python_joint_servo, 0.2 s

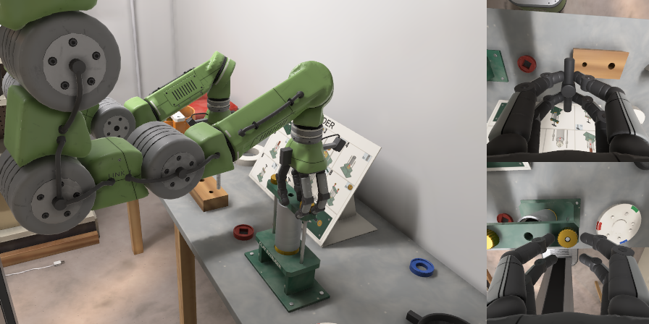R joints -10 -15 88 35 127 138 -132, 506 -124 245, 0 0 -100, -2 -100 0, 37, tips 19 -26 147, 18 26 147, -18 26 146, -18 -26 146. L joints 9 -6 50 66 124 144 25, 500 263 172, -1 -1 -100, -1 100 -1, 7, tips 19 13 146, 18 -11 146, -18 -11 146, -18 12 146. Torso joints 808. Base. Camera 23 -776 756, 42 78 -46, 89 -46 2
right.servo_j([-0.172, -0.259, 1.536, 0.609, 2.225, 2.410, -2.296])
right.gripper.move(0.037)
right.move_thumb(0.019, -0.026, 0.147)
right.move_index(0.018, 0.026, 0.147)
right.move_middle(-0.018, 0.026, 0.146)
right.move_ring(-0.018, -0.026, 0.146)
left.servo_j([0.160, -0.102, 0.873, 1.156, 2.161, 2.508, 0.436])
left.gripper.move(0.007)
left.move_thumb(0.019, 0.013, 0.146)
left.move_index(0.018, -0.011, 0.146)
left.move_middle(-0.018, -0.011, 0.146)
left.move_ring(-0.018, 0.012, 0.146)
torso.move(0.808)
base.move(0.000, 0.000, 0.000)

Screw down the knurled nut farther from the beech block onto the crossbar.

right.servo_j([-0.161, -0.264, 1.543, 0.594, 2.240, 2.388, -2.571])
right.gripper.move(0.025)
right.move_thumb(0.019, -0.018, 0.147)
right.move_index(0.018, 0.018, 0.147)
right.move_middle(-0.018, 0.018, 0.146)
right.move_ring(-0.018, -0.019, 0.146)
left.servo_j([0.160, -0.100, 0.863, 1.160, 2.168, 2.499, 0.444])
left.gripper.move(0.000)
left.move_thumb(0.019, -0.004, 0.138)
left.move_index(0.018, 0.011, 0.135)
left.move_middle(-0.018, 0.011, 0.135)
left.move_ring(-0.018, -0.011, 0.135)
torso.move(0.811)
